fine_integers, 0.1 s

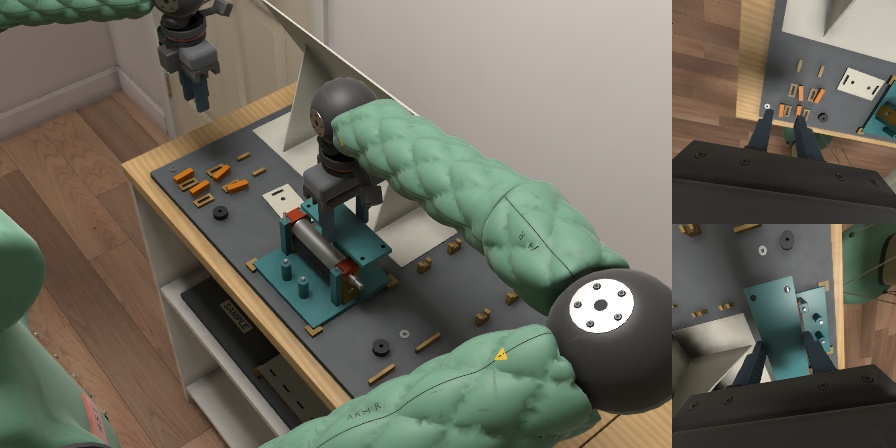R 589 55 151, 0 0 -100, -100 -3 0, 51. L 542 419 170, 0 0 -100, 5 -100 0, 30. Camera 109 -620 1033, 39 56 -73, 82 -57 -1
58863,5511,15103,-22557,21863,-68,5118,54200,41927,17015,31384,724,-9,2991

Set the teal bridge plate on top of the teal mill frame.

57077,8556,14670,-22760,21675,-75,4134,54166,41918,16991,31387,727,-4,2991
